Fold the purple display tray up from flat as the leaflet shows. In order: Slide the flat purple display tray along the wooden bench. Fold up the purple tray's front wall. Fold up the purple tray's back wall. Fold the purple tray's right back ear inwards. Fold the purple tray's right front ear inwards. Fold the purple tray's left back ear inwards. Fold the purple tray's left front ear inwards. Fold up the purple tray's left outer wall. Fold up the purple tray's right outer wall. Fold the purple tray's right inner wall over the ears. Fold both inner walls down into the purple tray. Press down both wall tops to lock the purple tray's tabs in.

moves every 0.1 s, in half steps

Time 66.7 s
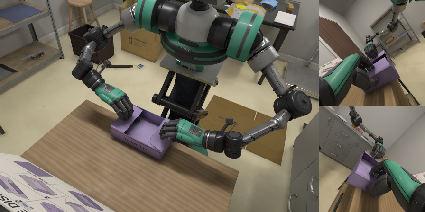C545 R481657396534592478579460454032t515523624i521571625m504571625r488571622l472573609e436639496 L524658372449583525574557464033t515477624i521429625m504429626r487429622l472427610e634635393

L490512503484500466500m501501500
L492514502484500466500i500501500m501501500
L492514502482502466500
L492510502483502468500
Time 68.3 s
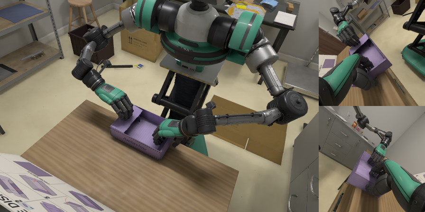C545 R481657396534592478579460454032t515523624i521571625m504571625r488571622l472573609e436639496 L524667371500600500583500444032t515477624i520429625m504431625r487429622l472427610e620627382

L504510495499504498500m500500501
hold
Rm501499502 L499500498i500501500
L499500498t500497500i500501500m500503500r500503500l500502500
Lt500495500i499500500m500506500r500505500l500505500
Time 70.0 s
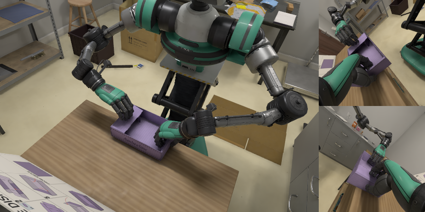C545 R481657395534591478579460454032t515523624i521571625m504571626r488571622l472573609e436639496 L524667370500600500583500444016t515463624i521431625m504433625r487435621l473437609e620627382

R498510501504500498500m500496500 Lt503472487i499514496
R493504499496498488500 Li500514496m501508497r500503499l500501500
R488498499488498477500
R488494502483498468500e515522519
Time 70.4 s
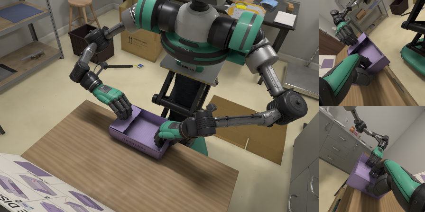C545 R480657395543586474575449457031t515523624i521571625m504568625r488571622l472573609e437641497 L524667370500600500583500444006t515457622i521435624m505436624r488438620l473435609e620627382

R488492504483500468500e515524519 Lt503479490i499513497m500507498r500502500l500501500
R495494503489500479500e511516512 Li499512497l500501500
Rt500503500m500501500 Lt502483492m500506498
Li499512496r500501500l500501500
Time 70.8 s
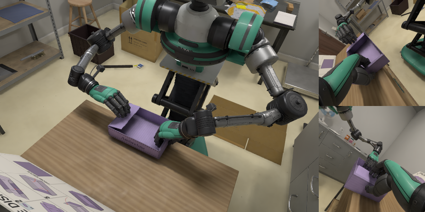C545 R479655395554578468568438461033t515521625i521571625m504568626r488571622l472573609e439644500 L524667370500600500583500444001t515454621i521437624m504439624r488439620l473436609e620627382

Rt500504499m500502499 Lt503482491r500501500
R500500500501500502500 Lt503481491l500501500
R496504497507498512500 Li500512496r500502500
R494508497513496525500t501504500m500501500
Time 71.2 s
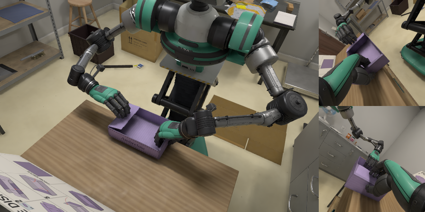C545 R479656395549582471571443460032t515523624i521571625m504570625r488571622l472573609e439643499 L524667370500600500583500444001t515454621i521437624m504439624r488440621l473437609e620627382

R497510495519498531500
R503512494521500534500t500501500
R506512494519498535500t500498500 Li499513495m500506498r500503499l500501500
R507510496518496534500m501500501
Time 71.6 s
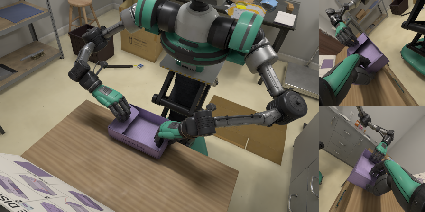C545 R478659395531593482582464455030t515525624i521571625m504571625r488571622l472573609e435638493 L524667370500600500583500444001t515454622i521437624m504439624r488440621l473437609e620627382

R505506497511498521500
hold
Rm500499500
hold
R500500500501500502500
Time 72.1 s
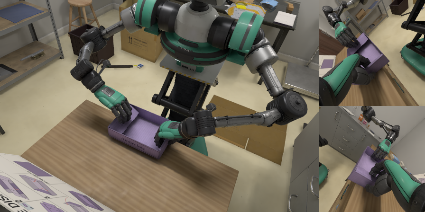C545 R479659394522597487585474454032t515523624i521571625m505571626r488571622l472573609e435636490 L524667370500600500583500444001t515454622i521438624m504439624r487441621l473438609e620627382

R504502498507498510500
R505506497513494520500m499498500 Lt502482491m500506498r501503499l500501500
R505510497515492528500
R503514496513490529500
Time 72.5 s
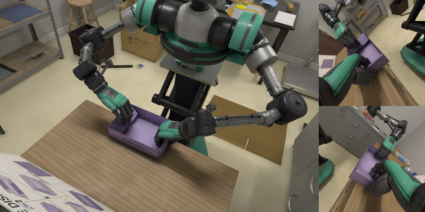C545 R479661394511599494589488455032t515523624i521571625m504570625r488571622l472573609e435635484 L524667370500600500583500444001t515454622i521438624m504439624r488441621l473439609e620627382

R496522500509486522500
R488526504507484512500
R488520504503488505500i500499500
hold
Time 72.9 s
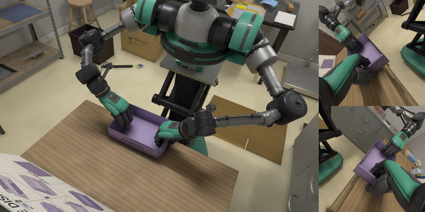C545 R477665395500600500593500463032t515523624i521571625m504570626r488571622l472573609e436634480 L524667370500600500583500444001t515454622i521438624m504439624r488441621l473439609e620627382

hold
Lt502483492r500504498
Rt500502500r500497500l500497500
Rt500504500r500495500l500495500
Rt500504500r500495500l500495500
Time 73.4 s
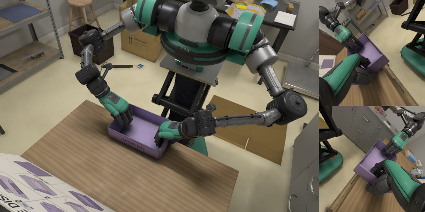C545 R477665395500600499593500464030t515525624i521571626m504570626r488568622l472571609e436634480 L524667370500600500583500444001t515455622i521438624m504439624r488441620l473439609e620627382

Rt500504500r500495500l500495500
Rt500504500r500494500l500495500
Rr500500499l500495500
Rt500503500r500501499l500495500
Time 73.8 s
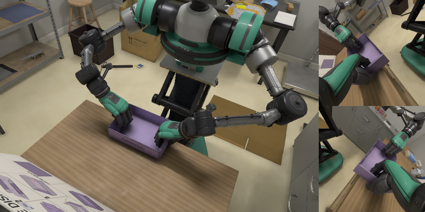C545 R477665395500600499593500464025t515530624i521570625m504570626r487565622l472564609e436634480 L524667370500600500583500444001t515455622i521438624m504439624r488441620l473439609e620627382

Rt500503500l500495500
Rt500503500l500495500
Rt499503500l500494500
Rt499503500l500494500
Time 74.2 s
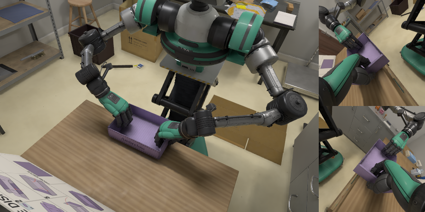C545 R477665395500600499593500464021t515533624i521571625m504570626r487566621l472559610e436634480 L524667370500600500583500444001t515455622i521438624m504439624r488441620l473439609e620627382

Rt500503500l501500500
Rt500503500l501501499 Lt502484493r500504498
Rt500503500
Rt500504500
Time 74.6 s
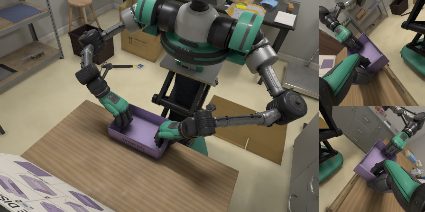C545 R477665395500600499593500464018t515536624i521571625m504570626r487566621l473559609e436634480 L524667370500600500583500444001t515455622i521438624m504439624r488441620l473439609e620627382

Rt500500499i500499500m500499500l500506500
Rt501510496i500493499m501496499r500499500
Rt502521491i499486497m501493498r500498500l500506500
R499500498t503528487i499483495m501491497r500496499 L499498498
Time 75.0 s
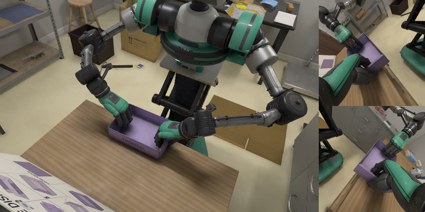C545 R477665395500600499593500464014t515539623i521569625m504568625r487566621l473565609e436634480 L524667370500600500583500444001t515455622i521438624m504440624r487442620l473439609e620627382

R494498489t503526488m500492497l500501500 L494496489
R490496478i500484495m500492497r500496499l500498500 L489496479
R484498466l500498500 L480496467
R480500458 L476498459t501482492i500512496m500504499l499501500
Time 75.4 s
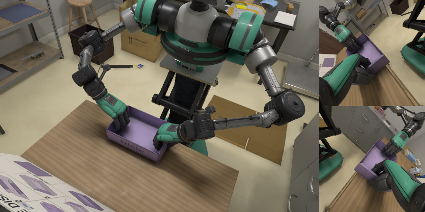C545 R474665391500600499593500464004t515544622i521564624m504563623r487562620l473565609e437634476 L522667366500600500583500444001t515456623i521439624m504440624r488442620l473439609e617627381

R481500460m500496499l500499500 L475500461
R488502468t503520490r500499500l500499500 L481502472t501481491
R495502482 L488500486t501480491l500501500
Rl500499500
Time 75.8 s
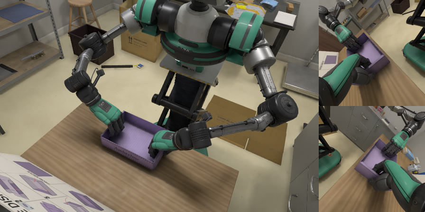C545 R471665384500600500593500464001t515546621i521562624m504562623r487561620l473564609e438633471 L518667360500600500583500444001t515456623i521440624m504441624r488443619l472440609e611627379

Ri499489497m500497499r500499500l500499500
hold
R504498500500500500500t503521490l500499500
Rr501498500
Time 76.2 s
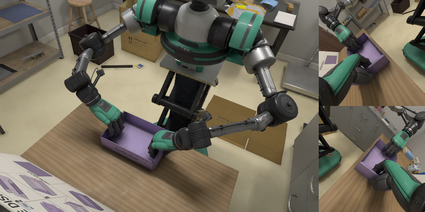C545 R471665384500600500593500463001t515546622i521562624m504562623r487561621l473562609e438633471 L518667360500600500583500444001t515456623i521440624m504441624r488443619l473441609e611627379

Ri500488496m500496499l500499500
hold
Rr500498499
Rr500497499 Lr501503498
hold
Rt502516492i499491497m500497499r500498500 Lt501485494i499509497m500503499r500502499
R504500498500502500500t501506498i500497499m500499500r500499500 L498500501500498500500t500495498i500503499m500501500r500501500
R502500499500506500500t500499500i500501500m500501500r500501500l500501500 L498502501500496500500t500501500i500499500m500499500r499499501l500499500
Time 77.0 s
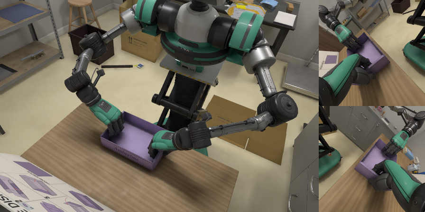C545 R471665384500600500593500463002t515545622i521562624m504561624r488560621l473562609e438633471 L518667360500600500583500444002t515457623i521440624m504441624r488442619l473441609e611627379

R502500499500506500500t500499500m500501500r500502500l500502500 L498502501500494500500t500501500r500499500l500498500
R500500500498506501500t500499500i500502500m500502500r500503500l500503500 L500502500500492500500t500501500i500498500m500498500r500498500l500497500
R500502500498506501500t500499500i500503500m500503500r500503500l500503500 L502502499500492500500t500501500i500497500m500497500r500497500l500497500
R498498501500506500500t500493500i500506500m500506500r500506500l500506500 L502498499500494500500t500507500i500494500m500494500r500494501l500493500
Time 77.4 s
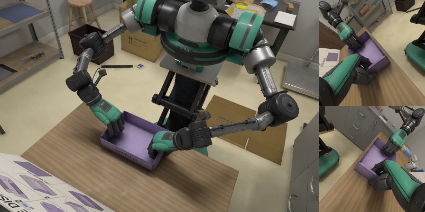C545 R471666384499600499591500458007t515542623i522565624m504564624r488563621l473565609e438634472 L518668359500600500586500449008t515460624i521437624m504438624r488439620l473437609e612628379

R498474501500504500500t500481501i500509501m500509501r500508500l500508500 L500474500t500517500i500489501m500490500r500489501l500490500
R500448500500502500500t500483501i500506501m500506501 L500448500t500515501i500491501m500493501r500491501l500491500e502476490
R500434500i500502501m500502501e490472490 L500432500i500496501r500495501
R499436503i499498500 L503434501500498500500i500501501
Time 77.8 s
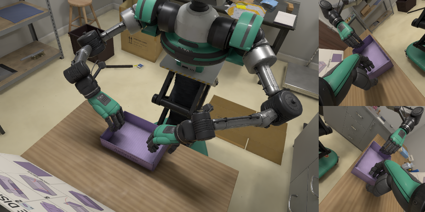C545 R471656384499600499590500457031t515525624i522572626m504571625r488571621l473572609e437631471 L518658359500600499586499450032t515475624i521427625m504430625r488430621l473428609e612624378

R488454511500504500500t500498501 L516452496500494500500t500502500i500503500r500499501
R480478518502508499500 L532478492500492500500
R481492515 L526494493503494501500
L510498497
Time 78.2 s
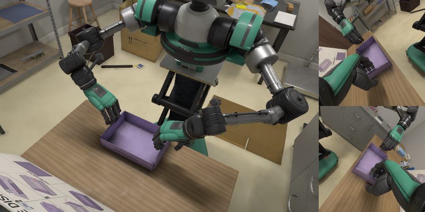C545 R468651387500600500589500454032t515523625i521570625m504570625r488571621l473572609e435628473 L523653358500600500588500453032t515477624i521430625m504430625r487429622l473427609e616622378

R498500501500500500500 L499500498500498500500
L500500500
hold
R501500502 L501500502
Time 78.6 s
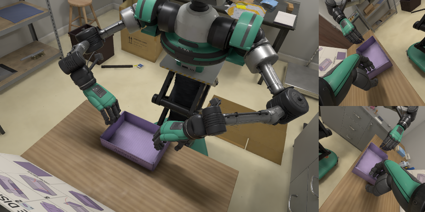C545 R467651387500600500589500454032t515523625i521570625m504570625r488571621l473572609e435628474 L523653358500600500589500454032t515477624i521430625m504430625r487429622l473427609e616622378

R501506502 L500506500
R500512500 L502510499
R501514497 L502514499
R501514497 L503514501
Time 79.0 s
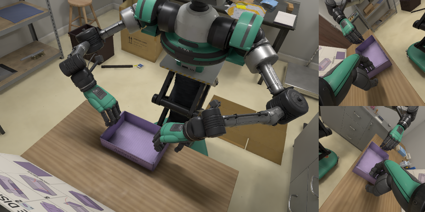C545 R468653387500600500589500454032t515523625i521570625m504570625r488571621l473572609e435629474 L523655358500600500589500454032t515477624i521430625m504430625r487429622l473427609e617622379

R502514499 L503514501
R500512500 L503514501
R498512501 Li500499501
Li500499501
hold
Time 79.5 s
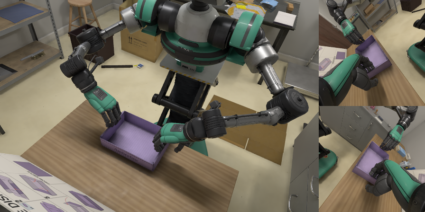C545 R468654386500600499589499454031t515523625i521570625m504569624r488571621l473572609e435629474 L523656358499600500589501454031t515477624i521431625m504430625r487429622l473427609e617623379

Ri501501500m500502502
hold
R498514501 L502516499i500498501
R498518501
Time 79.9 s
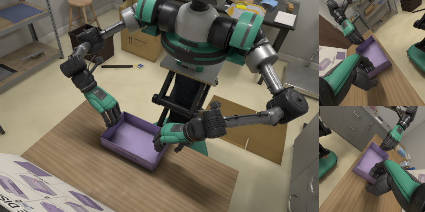C545 R468654386500600498589499454031t515523625i521570625m504569624r488571621l473572609e435629474 L523656358498600500589501454031t515477624i521431625m504430625r487429622l473427609e617623379

Rm500503503 L502518499
Ri500501501 L502518499
Li501497501
hold
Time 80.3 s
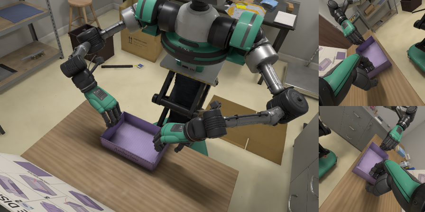C545 R468654386501600498589499454031t515523625i521571626m504569624r488571621l473572609e435630474 L523656358498600500589502454031t515477624i520431625m504430625r487429622l473427609e617623379

R496512500t500498500i500503500m500507504r500502500l500503500 L502512499t500503500i501494501m500497500r500497500l500497500
R493490504t500492500i500510500m501514504r500508500l500508500 L504490498t500508500i501487501m500490500r500492500l500492500
R489466506503504501500t500487500i499517499m501520503r500513500l500512500 L508464498500498496500t500513500i502479500m500483500r500487500l500487500
R480448513498508496500i499512499m501521500r500512500l500509500 L521446493502492504500i501484499m500488500
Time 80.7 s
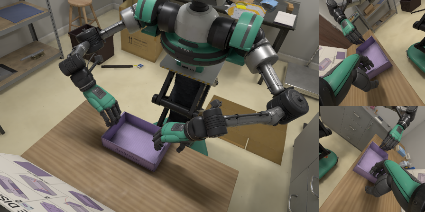C545 R467652387500600499588499453049t515517625i521580626m505581628r488578621l473580609e435629474 L523653358500600501589500455049t515484624i521418626m504420625r487421622l473419609e617622379

R469440523494512492500t500493500i500505500m500506498r500507500 L537444489503486510500i500496499m500495500
R463446533494516489500i500499500m499498498l500503500 L548448488505484513500i499503500l500498500
R461450532492516489500m499494499 L550450487505484513500i499504500
R458452531491516487500 L549452485505484513500
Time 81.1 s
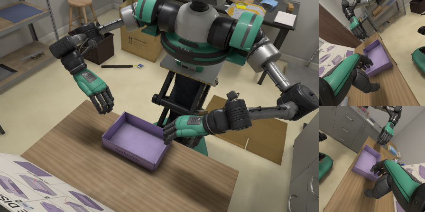C545 R460640392507600494583491445060t515510625i521584625m504586626r488585621l473586609e431626483 L532642356491600503593509464060t515490624i521415625m504415625r487416622l473413609e627619382

R458454531492516486500e483480554 L548454484505484513500
R458452531493516488500 L549454485505484513500e552476525
R461456530492516489500 L545456487505486513500e547476525
R476472519 L529470491
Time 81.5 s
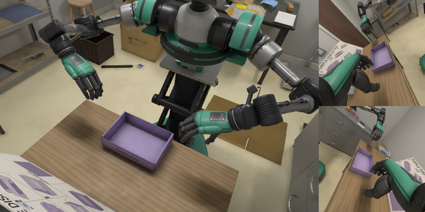C545 R452631398514598486575480437060t515509625i521584625m504585626r488585621l473587609e428622494 L541632352481598504595519475060t515490624i521415625m504415625r487416622l473413609e637614387

L512490496502496504500
R499500498502500499500
hold
hold
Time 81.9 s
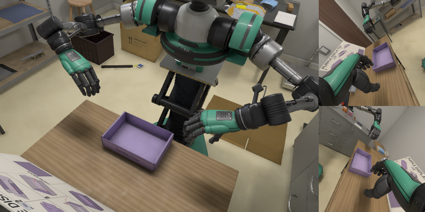C545 R451630399516598486574479436060t515509625i521584625m504585626r488585621l473587609e428621495 L542631352480598505595521477060t515490624i521415625m504415625r487416622l473413609e639614388

hold
R501500502
R501500502 L499500503
L500498504
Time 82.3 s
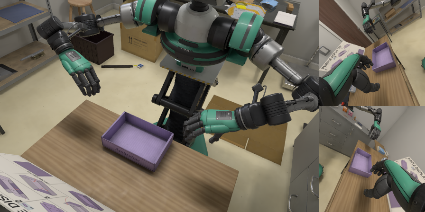C545 R451630399515598486574479436060t515509625i521584625m504585626r488585621l473587609e428621495 L542631352480598505595521477060t515490624i521415625m504415625r487416622l473413609e639614388

R501500502
hold
hold
hold
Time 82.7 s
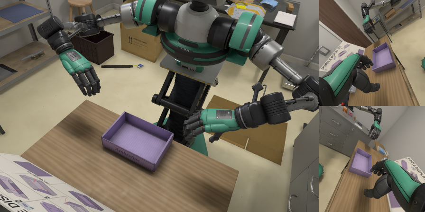C545 R451630399516598486574479436060t515509625i521584625m504585626r488585621l473587609e428621495 L542631352480598505595521477060t515490624i521415625m504415625r487416622l473413609e639614388

hold
hold
L500500500
hold
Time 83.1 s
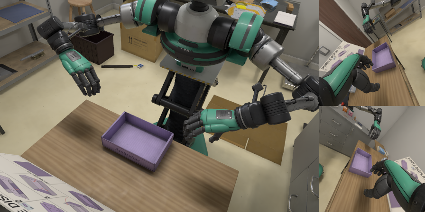C545 R451630399516598486574479436060t515509625i521584625m504585626r488585621l473587609e428621495 L542631352480598505595521477060t515490624i521415625m504415625r487416622l473413609e639614388

hold
hold
hold
hold
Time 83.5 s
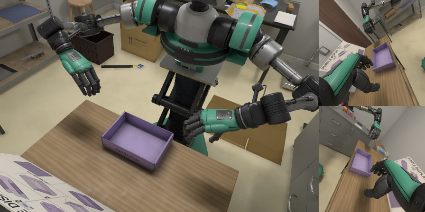C545 R451630399515598486574479436060t515509625i521584625m504585626r488585621l473587609e428621495 L542631352480598505595521477060t515490624i521415625m504415625r487416622l473413609e639614388

done
